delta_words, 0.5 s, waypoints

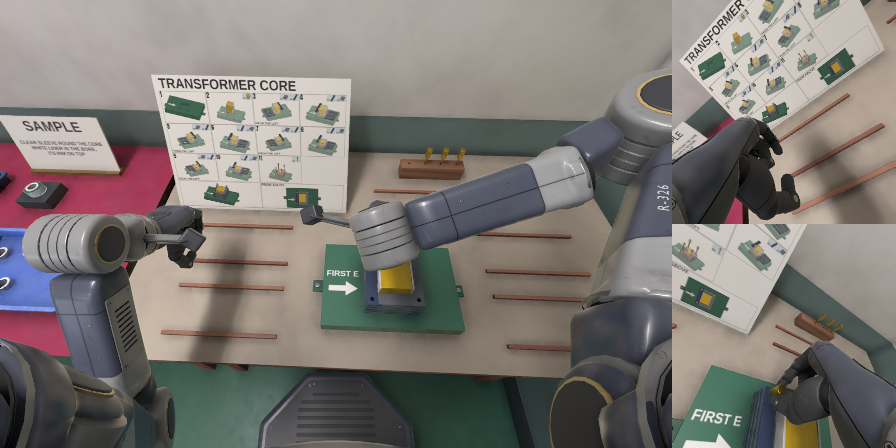R 73 483 294, -1 100 2, 30 -1 95, 2, tips 16 34 124, 16 58 126, 7 45 63, -10 43 56, -22 42 51. L -270 478 277, -1 100 0, 0 0 -100, 16, tips 17 -25 106, 17 -69 107, 6 -43 74, -10 -40 66, -21 -39 60. Base. Head 0 55. Camera 592, 0 82 57, 100 0 0

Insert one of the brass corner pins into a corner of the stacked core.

R down 4 tipaway 0 close 2t500501499i500500500m500500500r500500500l501499501 L right 1 open 2t500500500i499500501m500500500r500500500l500500500 B500499500 E500499
